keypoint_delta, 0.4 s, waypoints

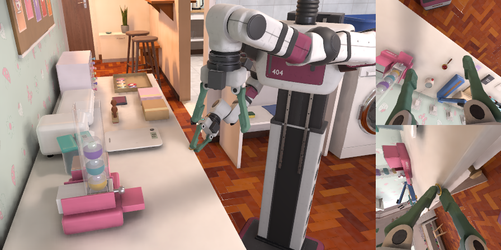R 27 591 1080, -51 49 -71, 52 83 20, 8. L 71 286 642, -2 100 -1, 89 1 -46, 100. Camera 597, 0 42 91, 100 0 0

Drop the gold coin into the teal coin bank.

R499499500503505500495493497 L499500500
